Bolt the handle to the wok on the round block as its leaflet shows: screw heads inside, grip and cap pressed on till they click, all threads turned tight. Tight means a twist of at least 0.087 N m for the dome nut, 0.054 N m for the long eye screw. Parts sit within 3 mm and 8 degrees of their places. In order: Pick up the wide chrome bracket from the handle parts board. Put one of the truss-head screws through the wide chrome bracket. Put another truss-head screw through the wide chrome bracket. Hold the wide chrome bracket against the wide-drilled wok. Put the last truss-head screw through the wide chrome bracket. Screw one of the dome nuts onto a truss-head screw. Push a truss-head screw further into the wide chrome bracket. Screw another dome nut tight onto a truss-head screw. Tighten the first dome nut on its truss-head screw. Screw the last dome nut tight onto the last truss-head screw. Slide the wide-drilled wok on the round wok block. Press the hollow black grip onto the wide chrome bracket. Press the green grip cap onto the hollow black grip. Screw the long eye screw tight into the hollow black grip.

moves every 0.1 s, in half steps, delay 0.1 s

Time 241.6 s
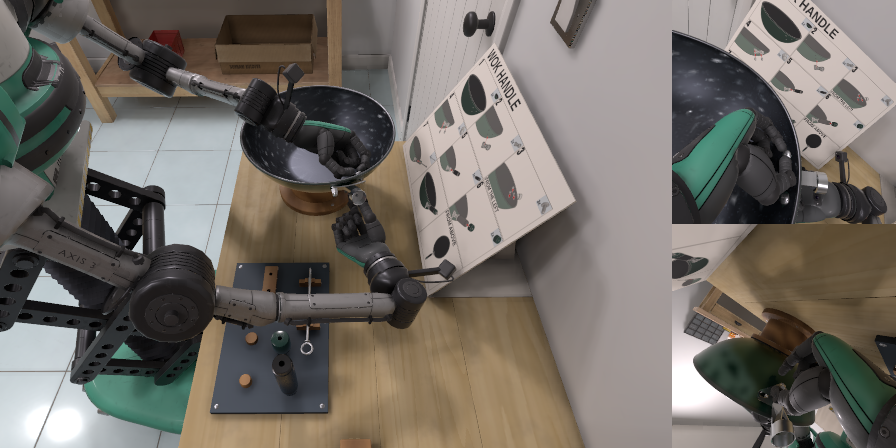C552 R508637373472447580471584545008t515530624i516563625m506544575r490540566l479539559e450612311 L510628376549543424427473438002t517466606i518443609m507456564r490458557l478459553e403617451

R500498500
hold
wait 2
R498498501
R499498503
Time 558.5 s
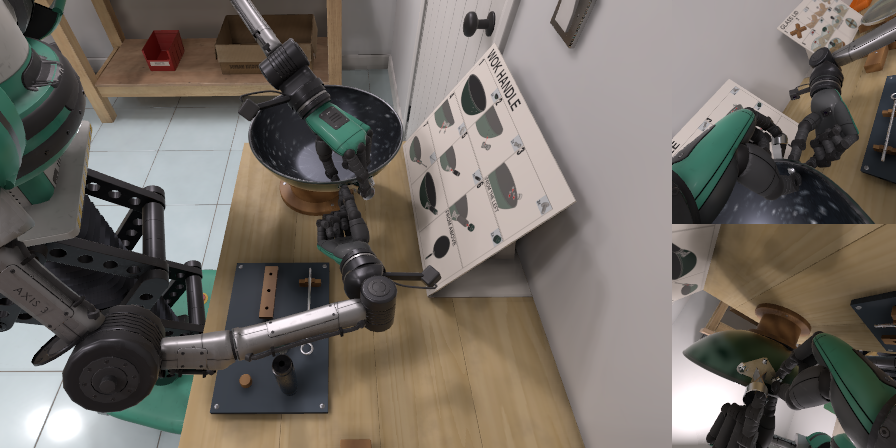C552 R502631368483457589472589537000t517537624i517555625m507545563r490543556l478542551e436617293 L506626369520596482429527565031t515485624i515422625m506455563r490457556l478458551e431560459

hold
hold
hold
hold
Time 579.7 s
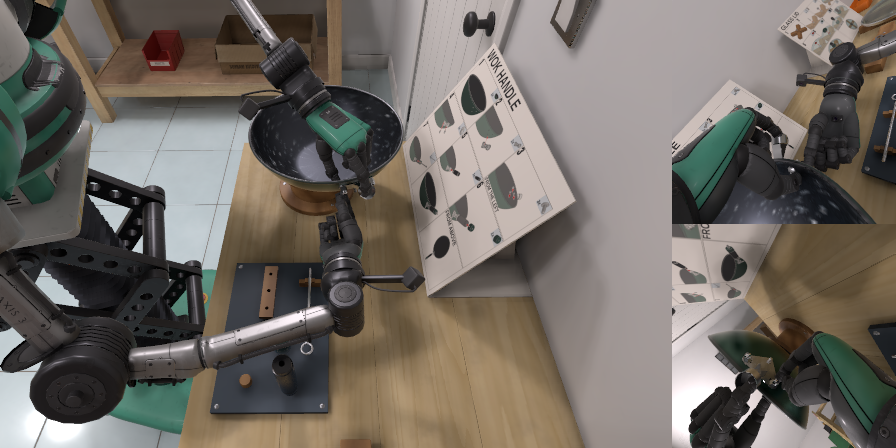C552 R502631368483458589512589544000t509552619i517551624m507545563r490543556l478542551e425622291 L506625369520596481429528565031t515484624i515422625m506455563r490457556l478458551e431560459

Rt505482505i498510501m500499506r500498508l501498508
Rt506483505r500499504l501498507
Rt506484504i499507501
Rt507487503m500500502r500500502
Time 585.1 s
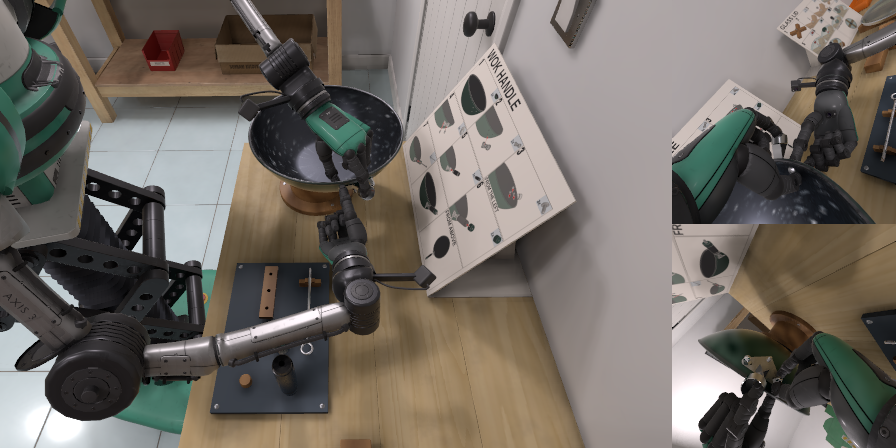C552 R502631368482457589494590542000t516536625i516558626m506544569r490540561l479540555e430620291 L506626368520596481429527565031t515484624i516422625m506455563r490457556l478458551e431560459

Rm500500497r500500497l500500498
hold
Rm500500497r500501498l500501498
hold
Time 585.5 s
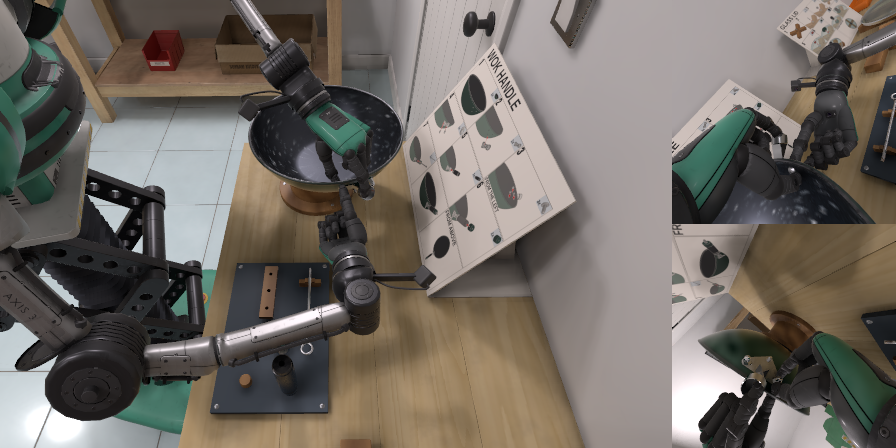C552 R502631368482457589494590542000t516536625i516558626m507544567r490540559l479540553e430620291 L506626368520596481429527565031t515484624i516422625m506455563r490457556l478458551e431560459

Rm500500497r500501498
hold
Rm500501498r499501499l500501499
hold
hold
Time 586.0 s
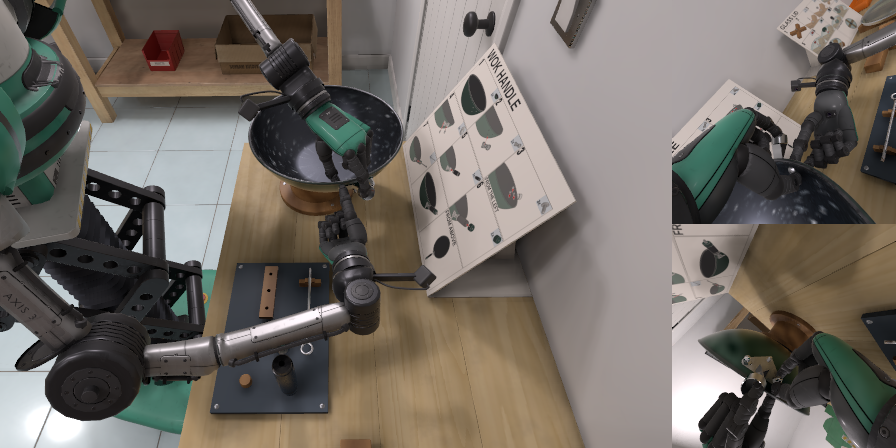C552 R502631368482457589494590542000t516536625i516558626m507545563r490543556l478542551e430620291 L506626368520596481429527565031t515484624i516422625m506455563r490457556l478458551e431560459

Rr500502499
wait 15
Rt500514495i502486495
R502502499t500506498i501494498
Rt500499500i500501500
Rt500499500
Rt500499500i500503500
Rt500498500i500503500
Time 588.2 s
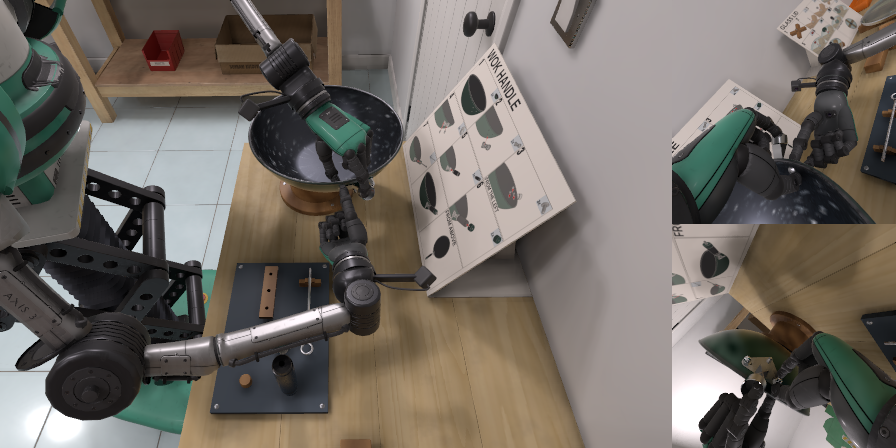C552 R503631368482457589495590542003t515534625i516558626m507545563r490543556l478542551e430620291 L506626368520596481429527565031t515484624i516422625m506455563r490457556l478458551e431560459

Rt500497500i499504500 Lt502483497
hold
Rm500500502r500499502l500499501
Rt500500499m500499505r500498504l500499503
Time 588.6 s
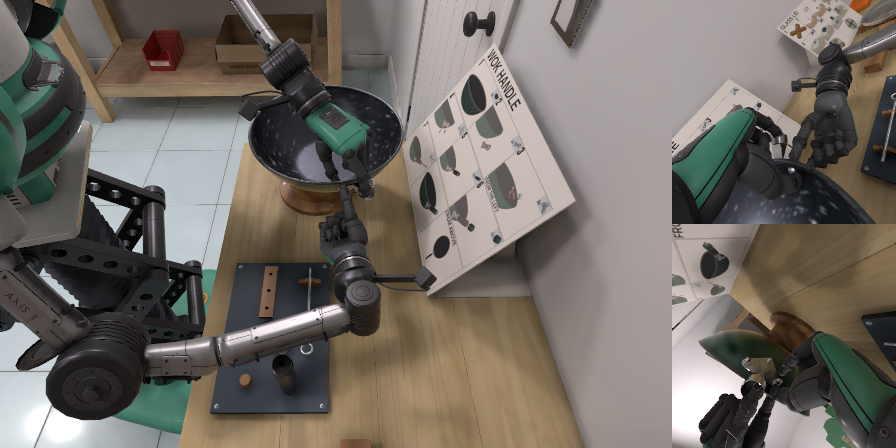C552 R503631368482457589495590542008t515531625i515563626m507545563r490543556l478541551e430620291 L506626368520596481429527565031t515484624i516422625m506455563r490457556l478458551e431560459

Rt500501499i500499499m500497506r500497505l500499503
Rm500499507r500499506l501499506
Ri500499500
Rm500501504r500500504
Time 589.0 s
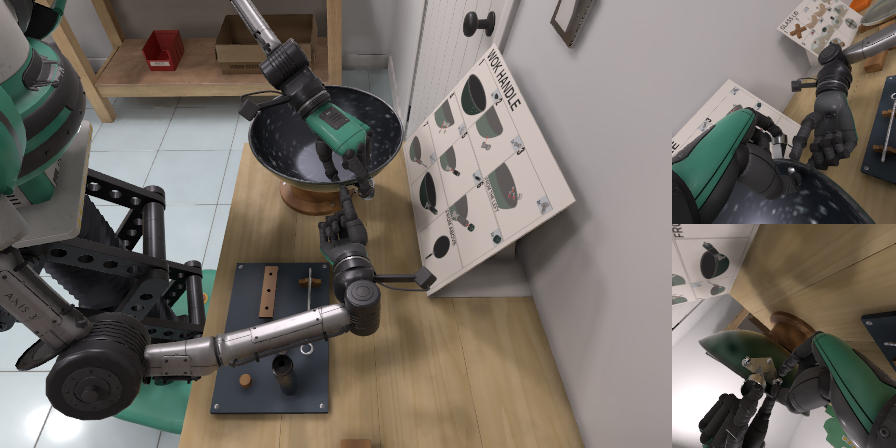C552 R503631368482457589495590542006t515532624i515562625m507543571r490541563l479540557e430620291 L506626368520596481429527565031t515484624i516422625m506455563r490457556l478458551e431560459

Rl500500502
Rm499500502r500500502
Rm499500502
Rr500500501
Rm500500501
hold
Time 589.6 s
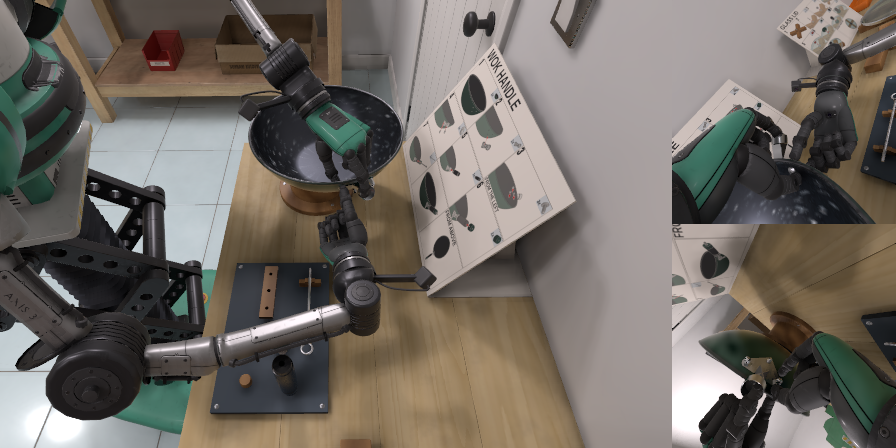C552 R503631368482457589495590542006t515532624i515562626m506543574r490540566l478540559e430620291 L506626368520596481429527565031t515484624i516422625m506455563r490457556l478458551e431560459

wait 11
Rt500502500i501496500
Rt500504500i501494500
Rt500504500i501493500
Rt499500500i500493500 Li501518497
Rt499501500
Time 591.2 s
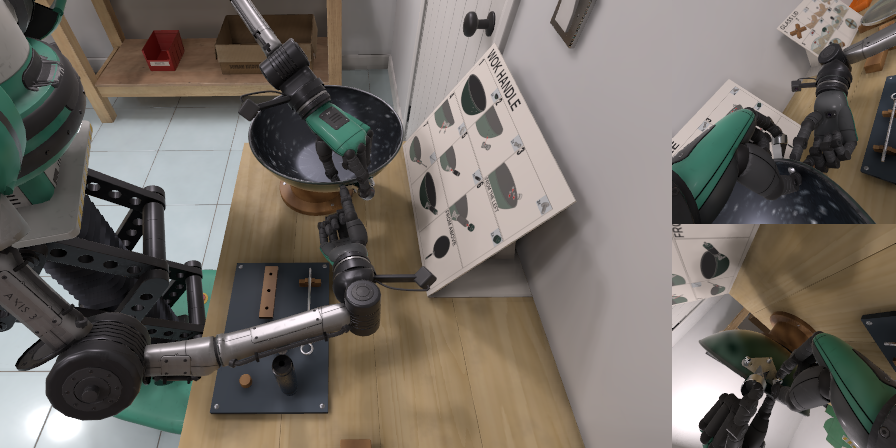C552 R503631368482457589495590543001t515534625i516557626m506543574r490540566l478540559e430620291 L506626368520596481429527565031t515484624i516422625m506455563r490457556l478458551e431560459

Rt500506498i501494497m500500499r500500499
Rt501512497i502490496m500500497r500500497l501500498
Rt502515495i503487494
Ri502487495m500500497r500500497l501500497
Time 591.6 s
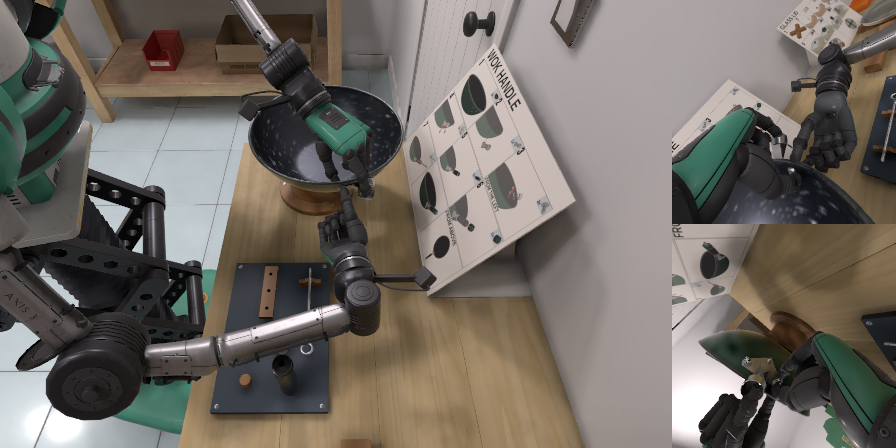C552 R503631368482457589495590542000t515535624i516555626m506543572r490540564l479540558e430620291 L506626368520596481429527565031t515485624i515422625m506455563r490457556l478458551e431560459

Ri502486495m500500497r500500497
Rt501513496m500500497l500500498
Rm500500497r500500497l500500498
hold
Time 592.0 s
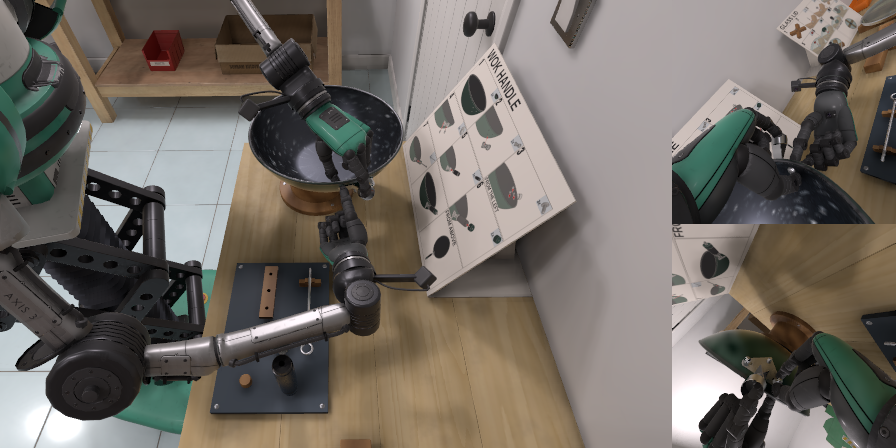C552 R503631368482457589495590542000t515535624i517555626m506543568r490540561l479540555e430620291 L506626368520596481429527565031t515485624i515422625m506455563r490457556l478458551e431560459

Rm500500497r500500497l500501498
hold
Rm500500497r500501498l500501498
hold
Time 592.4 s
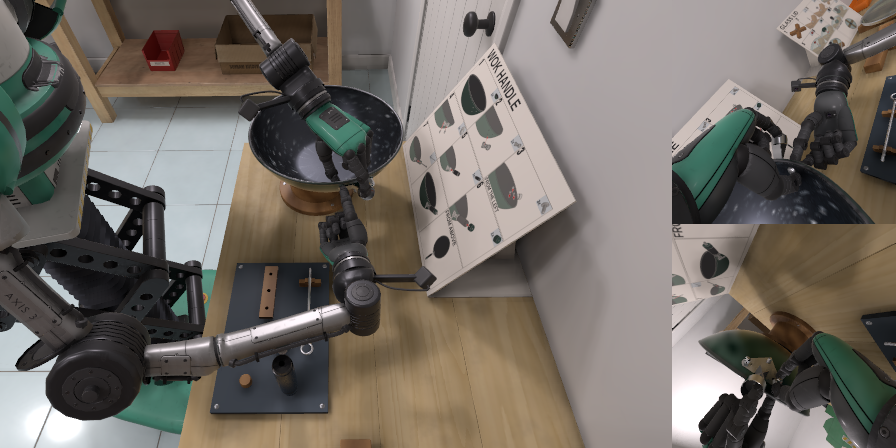C552 R503631368482457589495590542000t515535624i517555626m506544565r490541558l479541552e430620291 L506626368520596481429527565031t515485624i515422625m506455563r490457556l478458551e431560459

hold
Rm500501498r499501499l500501499
hold
hold
Rr500501499
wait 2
Rt501507498i501493498m500500501r500499501l500500501
Rt500496500i500504500m500500502r500499502l500499502
Rt498495500i501504500m500500503r500499503
Rt495497500i505503500m500500503r500500503l501499502
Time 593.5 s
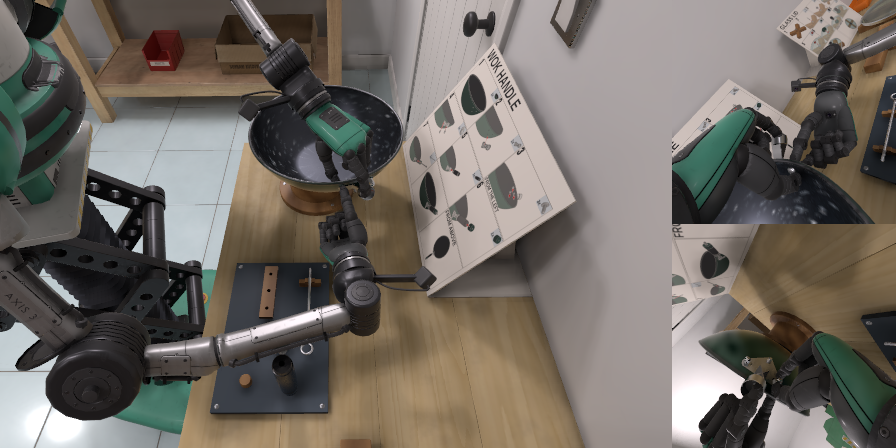C552 R503631368482457589495590542001t515534624i517556626m506545564r490541557l478542552e430620291 L506626368520596481429527565031t515485624i515422625m506455563r490457556l478458551e431560459

Rt492501500i508499500
Rt491505500i509496500m500500502r500500502l501500502
Rt494506500i506495500
Rt501508500i500493499m500500502
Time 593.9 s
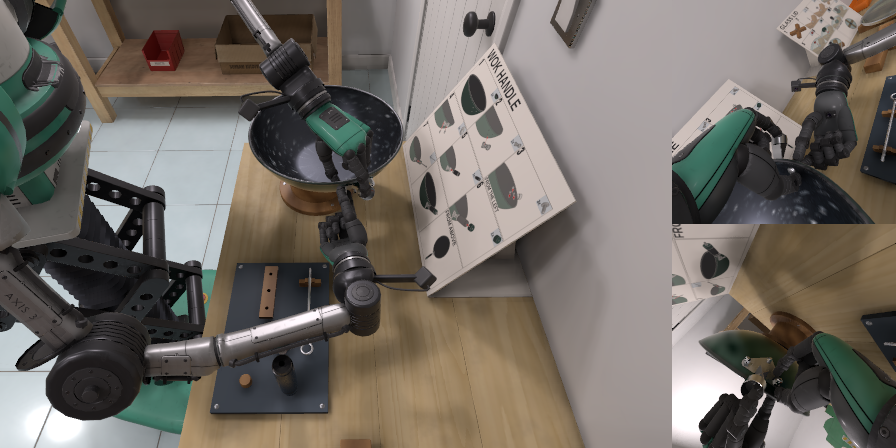C552 R503631368482457589495590542002t506534624i526556626m506545567r490541561l479541555e430620291 L506626368520596481429527565031t515485624i515422625m506455563r490457556l478458551e431560459

Rt508511499i495488497r500500501l500500501
Rt511512497i494486495
Rt512507499i496491497
Rt511507498
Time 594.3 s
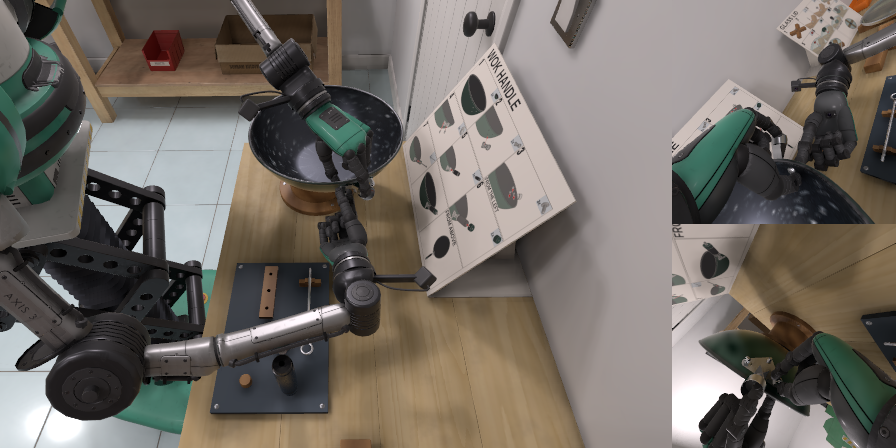C552 R503631368482457589495590543000t508539625i524551626m506545569r490541562l479541556e430620291 L506626368520596481429527565031t515485624i515422625m506455563r490457556l478458551e431560459

Rt511508498i496491496r500500501
Rt511509497m500500501
Rt511511496i496489495
hold
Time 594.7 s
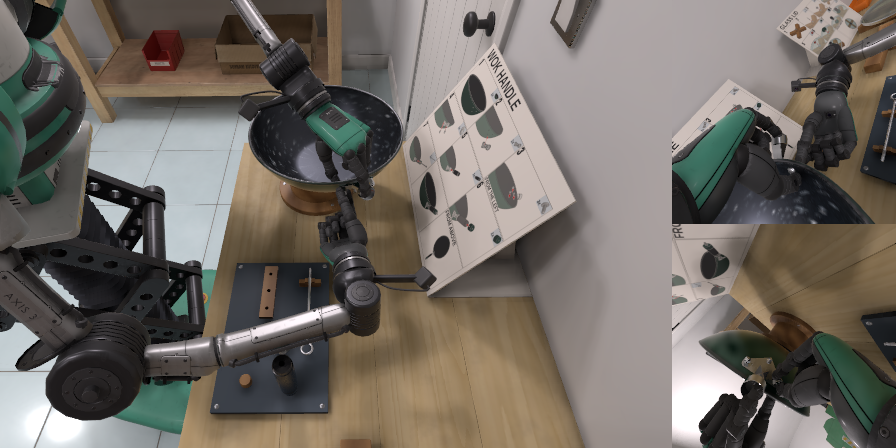C552 R503631368482457589495590542000t508538624i522552626m506545569r490541562l478541556e430620291 L506626368520596481429527565031t515485624i515422625m506455563r490457556l478458551e431560459

Rt512512496
hold
Rt512514495l500500501 L501500502499498498500i501517498
Rt509498500i497503500
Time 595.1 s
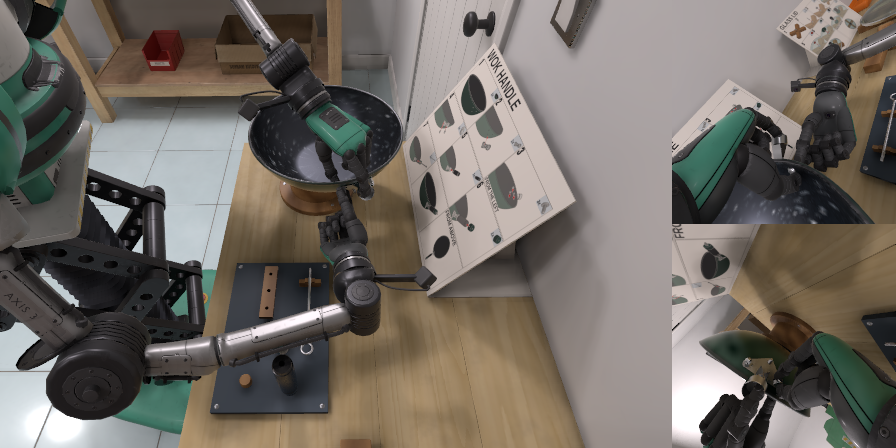C552 R503631368483457589495590542000t509537624i519553626m506545570r490541563l478541556e430620291 L505626368520596481429527565031t515485624i515423625m506455563r490457556l478458551e431560459

Rt509494500i497506500
Ri497506500
Rt500497500i501503500
Rt492500500i506500500
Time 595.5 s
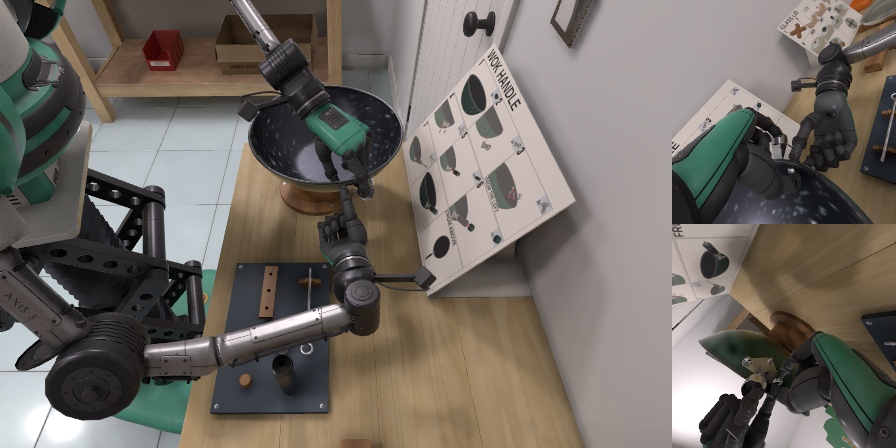C552 R503631368482457589495590542006t517531624i516559626m506545570r490541563l478541557e430620291 L505626368520596482429527565031t515485624i515423625m506455563r490457556l478458551e431560459

Rt489504500i510496500
Rt490506500i509495500
Rt497507500i504493499
Rt505510499i497490497
